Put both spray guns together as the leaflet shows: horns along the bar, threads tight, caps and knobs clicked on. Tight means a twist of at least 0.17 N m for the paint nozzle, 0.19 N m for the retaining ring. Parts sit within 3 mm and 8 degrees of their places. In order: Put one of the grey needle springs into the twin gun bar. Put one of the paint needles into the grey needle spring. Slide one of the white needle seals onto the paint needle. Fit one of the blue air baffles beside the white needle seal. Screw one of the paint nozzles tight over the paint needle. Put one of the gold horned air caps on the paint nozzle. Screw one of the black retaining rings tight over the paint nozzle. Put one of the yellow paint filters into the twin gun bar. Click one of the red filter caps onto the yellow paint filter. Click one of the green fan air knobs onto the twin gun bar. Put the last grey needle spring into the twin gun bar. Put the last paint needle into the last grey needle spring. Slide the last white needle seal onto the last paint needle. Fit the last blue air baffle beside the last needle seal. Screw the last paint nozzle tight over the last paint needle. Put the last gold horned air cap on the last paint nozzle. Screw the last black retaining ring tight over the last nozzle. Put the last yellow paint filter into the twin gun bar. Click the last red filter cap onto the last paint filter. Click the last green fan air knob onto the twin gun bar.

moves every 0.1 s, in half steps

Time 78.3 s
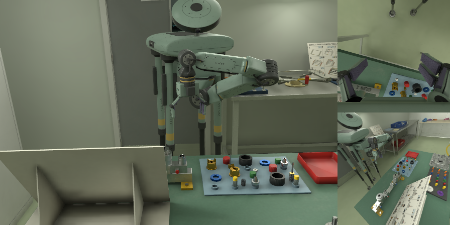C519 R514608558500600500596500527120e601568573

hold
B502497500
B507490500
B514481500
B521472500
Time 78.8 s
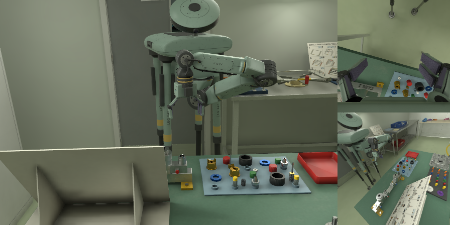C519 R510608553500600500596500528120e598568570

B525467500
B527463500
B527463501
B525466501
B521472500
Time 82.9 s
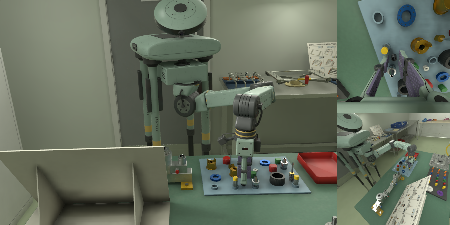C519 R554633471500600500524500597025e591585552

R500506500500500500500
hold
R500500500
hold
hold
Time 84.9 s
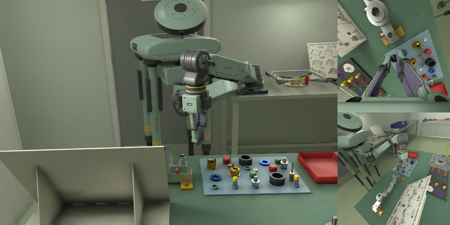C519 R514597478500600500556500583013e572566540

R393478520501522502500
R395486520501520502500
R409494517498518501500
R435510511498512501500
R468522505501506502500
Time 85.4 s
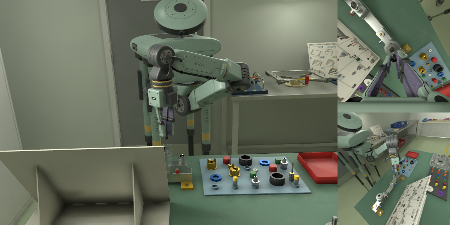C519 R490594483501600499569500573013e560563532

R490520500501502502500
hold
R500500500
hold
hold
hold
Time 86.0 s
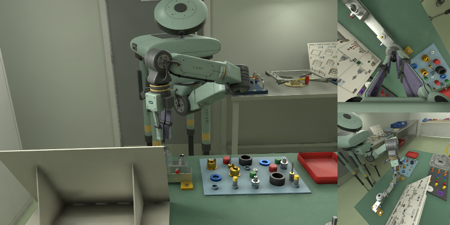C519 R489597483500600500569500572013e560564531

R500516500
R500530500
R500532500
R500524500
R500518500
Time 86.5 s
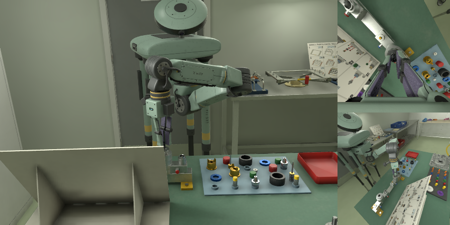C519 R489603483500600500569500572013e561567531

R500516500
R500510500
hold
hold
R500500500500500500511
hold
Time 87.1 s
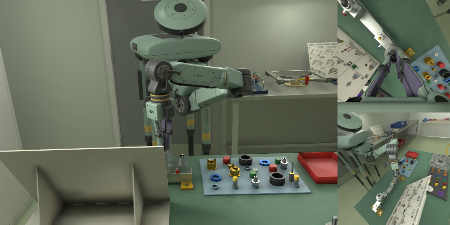C519 R489604483500600500569500572013e562568531

hold
hold
R500496500
R500476500
R504454502500498500500
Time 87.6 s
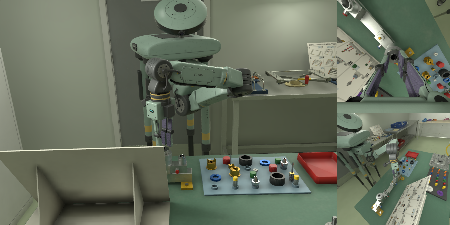C519 R489603483500600500569500572024e561567531

R536450512500486500500e515472529
R573460521500474500493e546476551
R599484528500466500500
R606506530500464500500
R609520530502464499500
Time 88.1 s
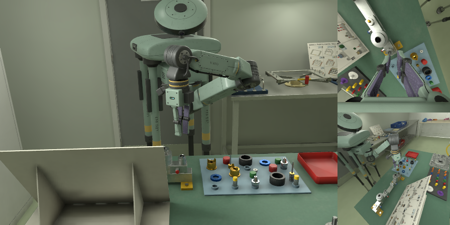C519 R507596488500600499552501585017e573563543

R609528530502464499500
R605532531502466499500
R603538530500466500500
R603542530500464500500
R599548528502464499500
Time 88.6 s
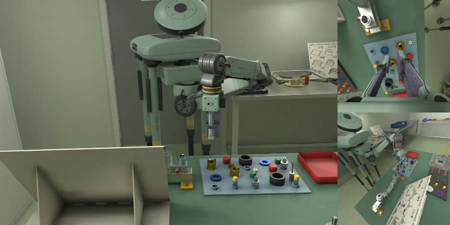C519 R534604496500600499522501597017e590569562

R590556525502466499500e539524568
R579562521503468500500e534524565
R550556514500478500500e523524541
R523546507500486500500
R507528502
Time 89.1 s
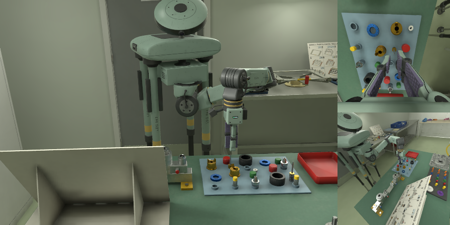C519 R551618501500600500499500600017e598576575

hold
hold
hold
R500514500
R498528501
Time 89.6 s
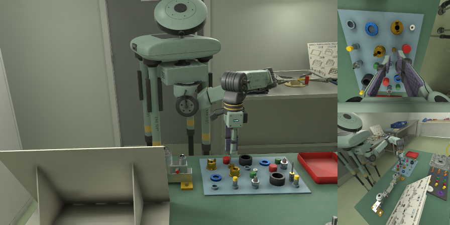C519 R551622501500600500498500600017e599577575

R498534501
R500526500
R500520500
R500514500500500500483
R500510500
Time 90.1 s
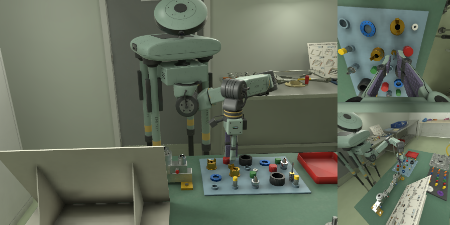C519 R550627501500600500498500600014e600580575

R500506500
hold
hold
R500476500500498500500
R493452498500496500500
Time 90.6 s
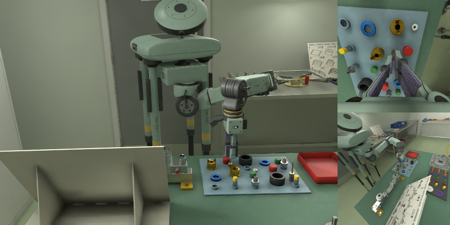C519 R550625501500600500498500600004e599579575

R467430491500490500500
R439424482500486500500
R420426477500482500500
R410434475500480500500
R403440472500480500500e448460432
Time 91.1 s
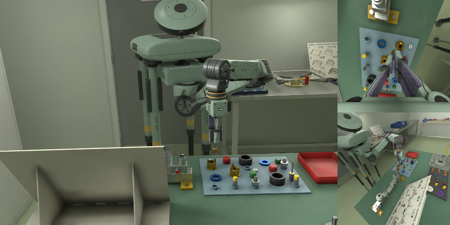C519 R533607496500600500483500599004e590567565

R401444472500480500500e446474426
R401450472500480500500e441478427
R401452472498480501500e436486423
R398454472498482501500e431486427
R397458470498482501500e423490426
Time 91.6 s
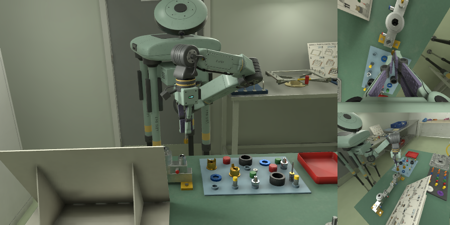C519 R507594489500600500467500594004e574561546

R401466472500482500500e422494432
R407476474500482500500e424492443
R438498480498488501500
R467514491498494501500
R490516498
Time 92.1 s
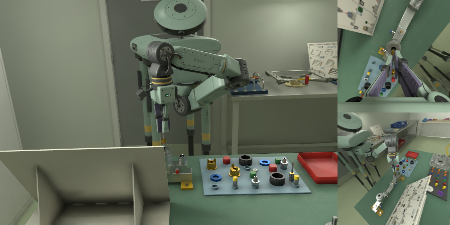C519 R490592484500600500456500590004e559560534

hold
hold
R502500499
hold
hold
R499512498
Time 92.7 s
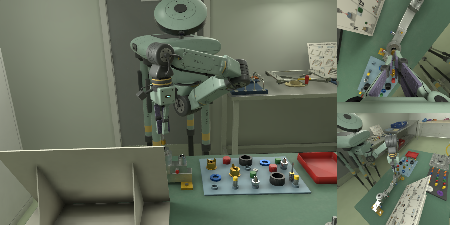C519 R490592484500600500457500590004e559560534

R499522498
R499526498
R499526498
R500532500
R500540500
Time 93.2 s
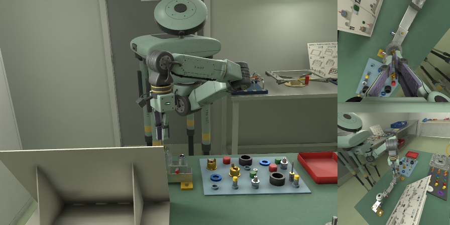C519 R490599483500600500457500590004e561563533

R500534500
R500522500
R500510500
hold
hold
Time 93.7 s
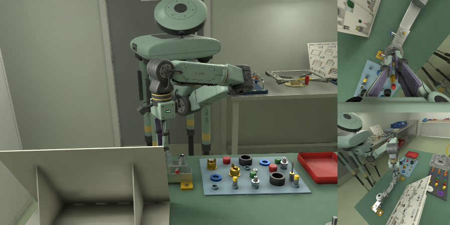C519 R490604483500600500457500590004e562565533

hold
R500500500500500500510
R500500500500500500509
hold
hold
R500486500500498500500
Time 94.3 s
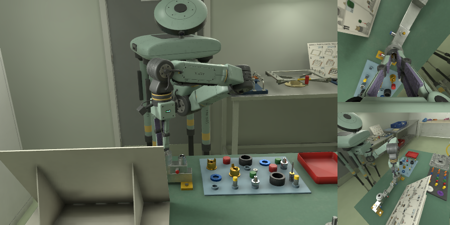C519 R490604483500600500457500590015e562565533

R501464502
R518452513500492500500
R549460535500482500500
R575482555500476500511
R588504565500472500500
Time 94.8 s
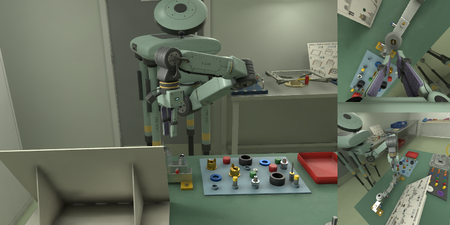C519 R499596490500600500447500585016e569561541

R588524565500472500500
R590536564502472499500
R584542563502472499500
R583550562503472500500
R578558558503472500500
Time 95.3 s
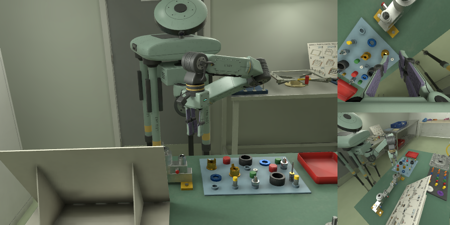C519 R520605506500600499428501569026e588565562

R570568552503472500500
R550566537502478499500
R529556520502486499500
R509536508
R501518502500498500500
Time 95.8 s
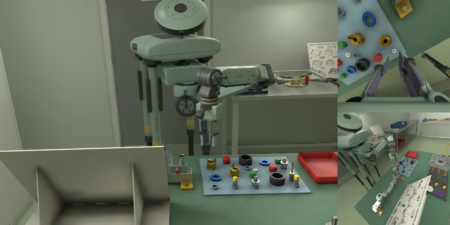C519 R532619514500600500417500556026e597573575

hold
hold
R500518500
R500538500
R500556500
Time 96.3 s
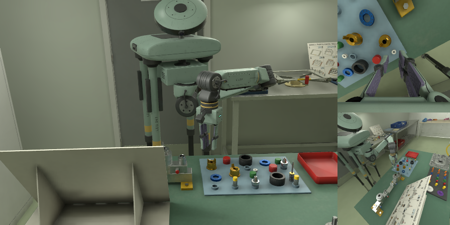C519 R532623514500600500417500556026e597574575

R500562500
R500554500
R500538500
R500524500
R500516500
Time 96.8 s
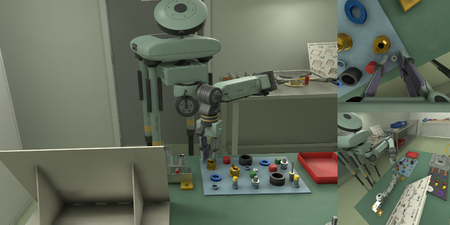C519 R531635514500600500417500556026e599579574

R500510500
hold
hold
R500498500500500500484
hold
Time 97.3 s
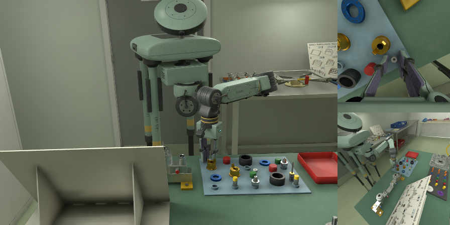C519 R531636514500600500417500556024e599580574

hold
hold
hold
hold
R500500500500500500495
hold
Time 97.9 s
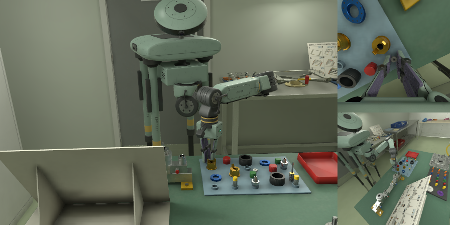C519 R531636514500600500417500556014e599580574

hold
hold
hold
R500476500500498500500
R496448498500496500500
R487420490500488500500
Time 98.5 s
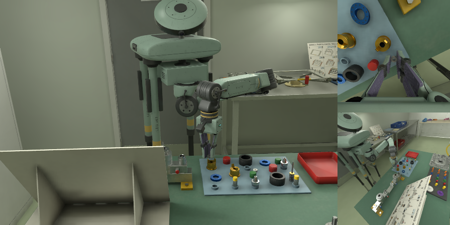C519 R531629514500600500416500555014e598577574

R474408480500482500500
R457402468502478499500e459442456
R443408461502476499500e456464430
R434416453500476500500e447468422
R429422447500476500500e441472417
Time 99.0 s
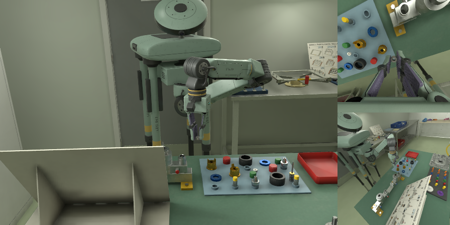C519 R518606504500600500407500537014e588566562

R426430446500476500500e435476419
R422434445500476500500e427474422
R418442440500476500500e421482420
R417452438497476500500e416484427
R414470438497478500500
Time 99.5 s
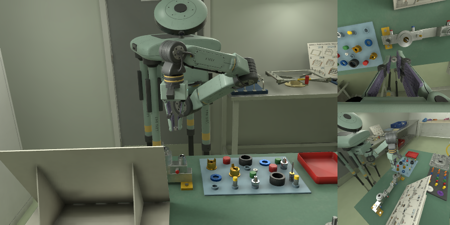C519 R498591490500600501401500516014e569560541

R422490445497480500500
R449514462498486501500
R478530482498492501500
R496526495498496501500
hold
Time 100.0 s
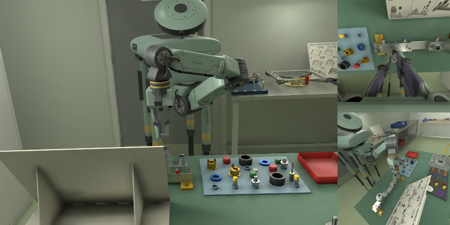C519 R489594483500600500400500507014e559559534

R500502500
hold
R500504500
R499512498
R500522497
R500524497
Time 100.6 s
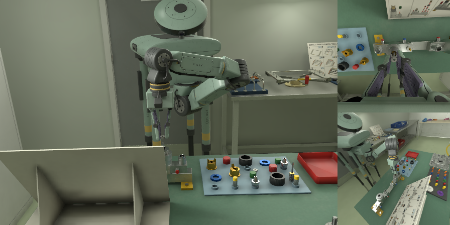C519 R489596483500600500400500507014e559560534

R500522497
R500526500
R500532500
R500528500
R500518500
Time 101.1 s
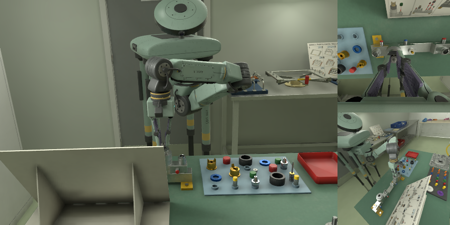C519 R489603483500600500400500507014e561563533

hold
R500502500
hold
hold
R500500500500500500510
hold
